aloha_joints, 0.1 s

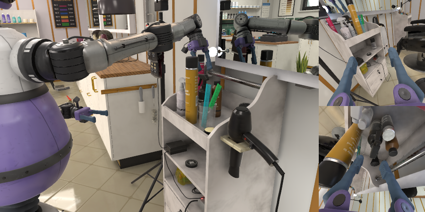R joints 100 36 -94 28 -110 112 -60, 572 -570 1055, -30 -31 -90, 72 -70 0, 44. L joints 26 7 -38 68 -67 67 -94, 454 -81 824, -14 -99 0, -99 14 0, 82. Torso joints 216. Camera -551 -704 1246, 91 28 -31, 29 -96 -3
[0.460, 0.119, -0.665, 1.188, -1.177, 1.163, -1.641, 0.82, 1.743, 0.630, -1.646, 0.486, -1.919, 1.952, -1.047, 0.44, 0.216]

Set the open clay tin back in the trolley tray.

[0.460, 0.119, -0.665, 1.188, -1.177, 1.163, -1.641, 0.82, 1.718, 0.658, -1.640, 0.535, -1.911, 1.937, -1.016, 0.44, 0.216]
